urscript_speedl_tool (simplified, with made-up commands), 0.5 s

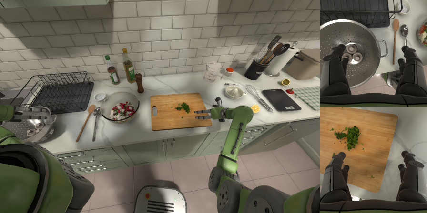R 304 643 471, -30 73 61, 92 5 39, 126, tips 18 -74 147, 18 74 147, -18 74 147, -18 -74 147. L -664 515 350, 13 87 47, 99 -15 1, 126, tips 18 74 147, 18 -74 147, -18 -74 147, -18 74 147. Camera 1617, 0 78 62, 100 0 0

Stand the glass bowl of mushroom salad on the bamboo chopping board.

right: speedl(in_tool([0.043, -0.037, -0.014, 0.00, -0.09, 0.05]), a=5)
right: rq_move(60)
right: set_thumb([0.000, 0.033, 0.001])
right: set_index([0.000, -0.042, 0.001])
right: set_middle([0.000, -0.042, 0.001])
right: set_ring([0.000, 0.042, 0.001])
left: speedl(in_tool([0.008, 0.039, 0.001, 0.07, -0.04, 0.40]), a=5)
left: rq_move(61)
left: set_thumb([0.000, -0.031, 0.001])
left: set_index([0.000, 0.042, 0.001])
left: set_middle([0.000, 0.042, 0.001])
left: set_ring([0.000, -0.042, 0.001])
